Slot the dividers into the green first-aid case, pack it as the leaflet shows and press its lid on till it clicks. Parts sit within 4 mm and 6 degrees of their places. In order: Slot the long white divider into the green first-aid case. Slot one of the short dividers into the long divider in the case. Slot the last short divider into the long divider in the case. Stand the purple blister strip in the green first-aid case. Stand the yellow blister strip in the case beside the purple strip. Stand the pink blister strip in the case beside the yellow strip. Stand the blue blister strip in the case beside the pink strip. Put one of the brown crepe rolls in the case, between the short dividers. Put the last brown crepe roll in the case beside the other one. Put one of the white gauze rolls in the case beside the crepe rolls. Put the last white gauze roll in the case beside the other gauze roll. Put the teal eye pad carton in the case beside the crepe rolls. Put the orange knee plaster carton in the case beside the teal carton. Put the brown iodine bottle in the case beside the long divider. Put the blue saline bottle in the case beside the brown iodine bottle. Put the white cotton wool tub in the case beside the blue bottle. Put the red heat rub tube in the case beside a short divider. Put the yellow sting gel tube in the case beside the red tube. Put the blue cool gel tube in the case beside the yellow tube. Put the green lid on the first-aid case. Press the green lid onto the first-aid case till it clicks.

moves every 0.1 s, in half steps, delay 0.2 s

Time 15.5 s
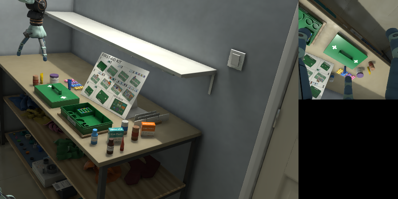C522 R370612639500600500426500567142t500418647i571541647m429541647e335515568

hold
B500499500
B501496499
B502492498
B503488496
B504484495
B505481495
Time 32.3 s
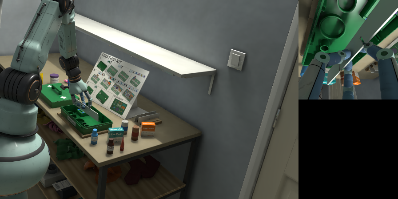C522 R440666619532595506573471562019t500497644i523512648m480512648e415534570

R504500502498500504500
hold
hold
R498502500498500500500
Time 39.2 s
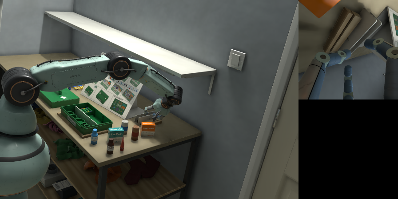C522 R529673636475580554444443560043t500497644i537521647m463521647e474588564

hold
R498500502
hold
hold
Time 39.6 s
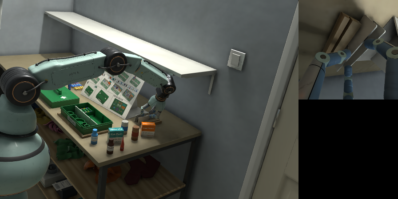C522 R527676638480589541441455567043t500497644i537521647m463521647e472588568

hold
R500502498
R498502500
hold
hold
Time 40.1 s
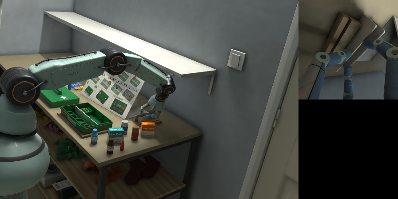C522 R526676638480589541441455567043t500497644i537521647m463521647e472588568

hold
Rt500503499i504503500m495503500
hold
Rt500502499i504502500
Ri503501500
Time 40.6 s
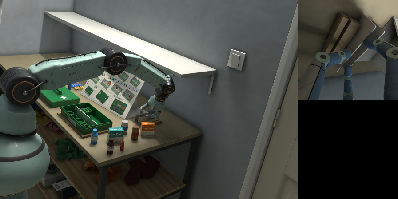C522 R526676638480589541441455567043t500498643i538522647m462522647e472588568

hold
hold
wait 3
R496512498498496500500
R492524497498494500500
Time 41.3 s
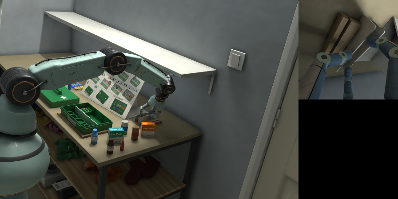C522 R526676638480589541441455567049t500500642i542524647m458524647e472588568

R494526502
R496522504
hold
R498502502
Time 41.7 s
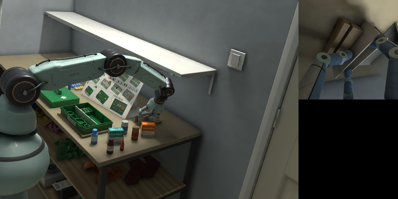C522 R525681638478589540439456566049t500500642i542524647m458524647e472591569

hold
R500500500
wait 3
R502500500
hold
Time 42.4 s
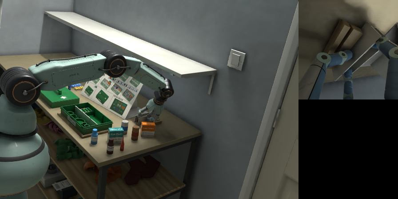C522 R525681638479589540439456566049t500500642i542524647m458524647e472591569

hold
hold
Ri495497500m504498500
Ri498499501m502499501
Ri498499501m502499501
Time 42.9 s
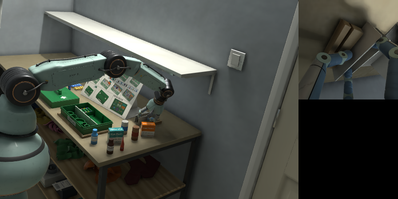C522 R525681638479589540439456566049t500500642i542524647m458524647e472592569

Ri497499501m502499501
Ri497499501m502499501
Rm502499501
Rt500500499i497498501m502499501
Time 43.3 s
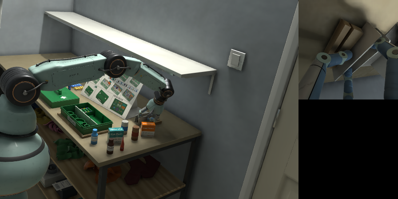C522 R525681638479589540439456566044t500500642i538522648m461523648e472592569

Ri497498501m503498501
Ri497498501m503498501
Rt500502498i496498500m504498500
Ri495497500m504498500
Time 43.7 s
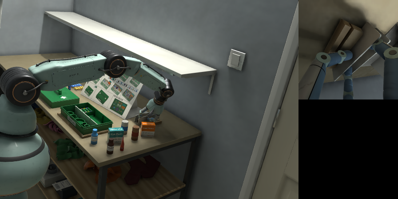C522 R525681638479589540439456566040t500501641i535521649m464521649e472592569

Rt500500499i495497500m504497500
Rt500498500i496497500m504498500
Rt500496501i495497499m504498500
Rt500498500i495496499m504498500
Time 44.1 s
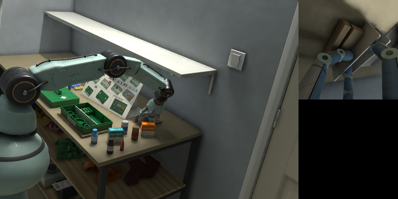C522 R525681638479589540439456566033t500501640i531518650m468518649e472592569

Rt500502499m504497500
Rt500504498i497497500m504497500
Rt500504497i497498499m504497499
Rt500504497m505497499
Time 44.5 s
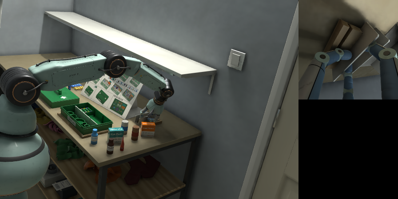C522 R525681638479589540439456566026t500500640i527515649m473516649e472592569

Rt500505497m505497499
Rt500505497m505497499
Rt500503498
Rt500500499m503497499
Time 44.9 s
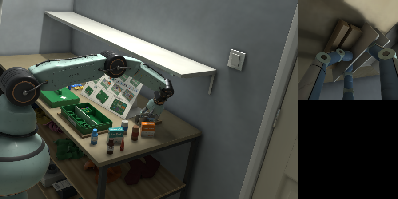C522 R525681638479589540439456566024t500501639i525515648m475515649e472592569

R500492500t500498501i499498500m502497500
R500478500
R500470500t500500499
R500470500t500500499i498498499m502498499
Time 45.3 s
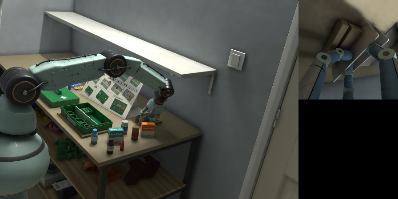C522 R525680638479589540439456566022t500500640i525515648m477514649e472591569

R500476500t500501499i497498499m503498499
Rt500502498i497498499
Rt500504497m503498499
Rt500506497
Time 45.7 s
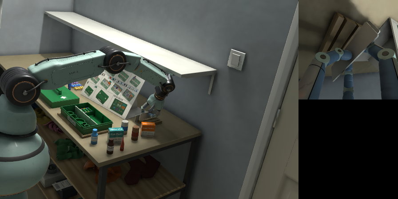C522 R525674638479589540439456566020t500499639i524514648m478513649e472587568

hold
R507494489514498499500t500504500
R521482466542498497500t500503502
R533472444567498495500t500505500
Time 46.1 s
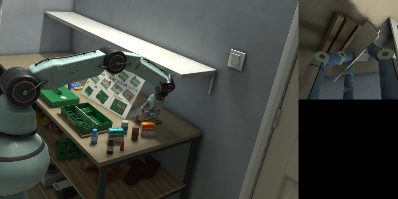C522 R525674638479587543439453564021t500502639i523515648m479515649e472586567

R540470433581500492500t500507495
R531462444567502489500t500500499
R509450469535506487500t500494502
R466446495495508488500
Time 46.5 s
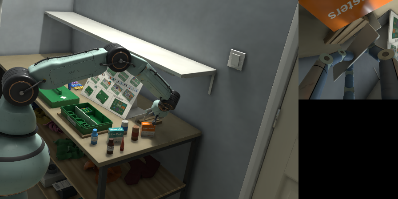C522 R533666627482557581435432534022t500503640i523516648m479516649e478580552

R421456514462506495500t500499499
R390460517450506498500t500501499
R379464510454504498500t500502498
R375466502462504499500t500505497
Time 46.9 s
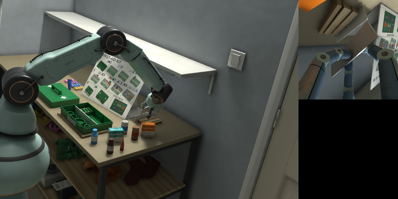C522 R518657628490571570434443548019t500498642i523514648m480513648e465557554

R376466498466502499500t500508496i500498500
R374466498470502500500t500507498
R374468496474502500500
R374468494476502502500
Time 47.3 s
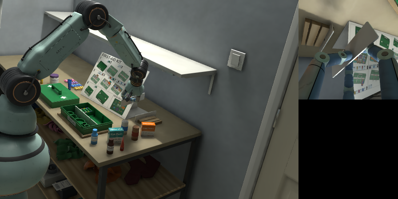C522 R492650627493586551435458563019t500501641i523514648m480515649e446539555

R374468494476502502500
R376468492476502500500
R376468492478502500500
R374470494478502500500
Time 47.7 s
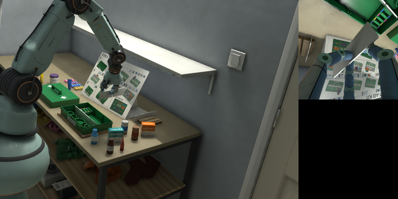C522 R464644625494593535436469571020t500501642i523515648m480515649e428528552

R378476494480502500500
R388494495482502503500
R406522496487502507500
R440552501495500512500
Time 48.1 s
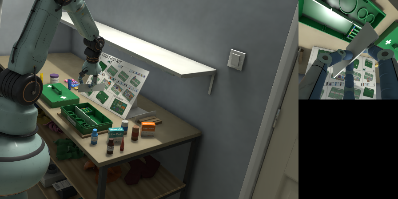C522 R438639623495598521438480576020t500501642i523515648m480515649e417522548

R482572505503500512500
R511580507509500511500
R522582506511500511500
R522574504509500509500
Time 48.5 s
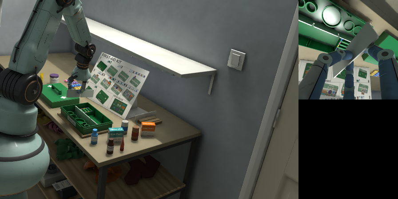C522 R431654624487597522440475576020t500501642i523515648m480515649e420527557

R516560501508500505500
R510540501
R504518498502500500500
R500502500
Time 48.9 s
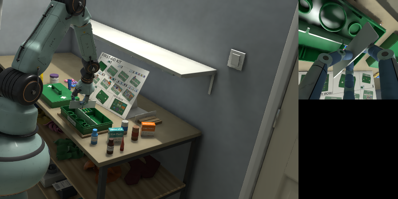C522 R434666625483595527441468574020t500501642i523515648m480515649e426533564

hold
hold
hold
hold
